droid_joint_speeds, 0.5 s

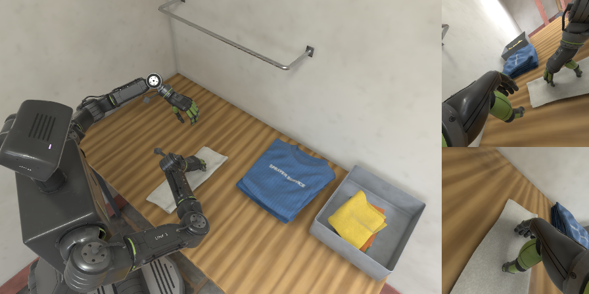R joints 60 -3 -89 82 25 -73 71, 451 165 823, 1 2 -100, 94 35 1, 82, tips 15 -1 124, 21 95 126, 4 95 125, -13 95 122, -27 93 108. L joints 36 58 -21 87 101 -69 -47, 518 324 976, 15 -23 -96, -56 78 -28, 40, tips 15 -20 124, 21 -75 125, 4 -75 126, -13 -75 122, -27 -77 109. Torso joints 436. Base. Camera 202 -584 1924, 30 57 -76, 88 -47 0

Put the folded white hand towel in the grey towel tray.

[-0.02, -0.01, -0.01, -0.03, -0.01, 0.02, 0.00, 0.26, 0.002, 0.021, 0.002, 0.000, -0.010, 0.002, 0.000, -0.007, 0.000, 0.000, -0.010, 0.000, 0.000, -0.009, 0.004, 0.00, 0.00, 0.00, 0.00, 0.00, 0.00, 0.00, 0.58, 0.000, 0.000, 0.000, 0.000, 0.000, 0.000, 0.000, 0.000, 0.000, 0.000, 0.000, 0.000, 0.000, 0.000, 0.000, 0.000, 0.000, 0.000, 0.000]
